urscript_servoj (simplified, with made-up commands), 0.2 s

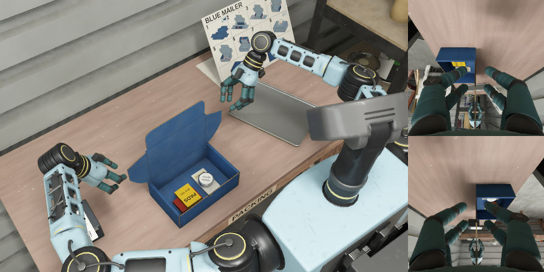R joints 78 34 -74 61 108 -82 -163, 584 -138 211, -6 54 -84, -99 -12 -1, 30, tips 19 -23 131, 19 23 131, -19 23 131, -19 -23 131. L joints 73 65 -74 80 114 -78 -163, 529 309 211, 8 -54 -84, 99 13 1, 29, tips 19 23 131, 19 -23 131, -19 -23 131, -19 23 131. Torso joints 745. Base. Camera -154 451 1193, 53 -34 -78, -55 -84 0
right: servoj([1.3572, 0.5913, -1.2980, 1.0732, 1.8866, -1.4268, -2.8411])
right: rq_move(186)
right: set_thumb([0.019, -0.023, 0.131])
right: set_index([0.019, 0.023, 0.131])
right: set_middle([-0.019, 0.023, 0.131])
right: set_ring([-0.019, -0.023, 0.131])
left: servoj([1.2796, 1.1332, -1.2831, 1.3876, 1.9949, -1.3662, -2.8399])
left: rq_move(188)
left: set_thumb([0.019, 0.023, 0.131])
left: set_index([0.019, -0.023, 0.131])
left: set_middle([-0.019, -0.023, 0.131])
left: set_ring([-0.019, 0.023, 0.131])
set_torso([0.745])
set_base([0.000, 0.000, 0.0000])

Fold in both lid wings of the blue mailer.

right: servoj([1.3612, 0.5502, -1.3318, 1.1024, 1.8854, -1.3751, -2.7833])
right: rq_move(192)
right: set_thumb([0.018, -0.023, 0.131])
right: set_index([0.019, 0.022, 0.131])
right: set_middle([-0.019, 0.022, 0.131])
right: set_ring([-0.019, -0.021, 0.131])
left: servoj([1.2836, 1.1008, -1.3050, 1.4428, 1.9665, -1.3136, -2.7668])
left: rq_move(202)
left: set_thumb([0.019, 0.020, 0.130])
left: set_index([0.019, -0.019, 0.130])
left: set_middle([-0.019, -0.018, 0.130])
left: set_ring([-0.019, 0.018, 0.130])
set_torso([0.747])
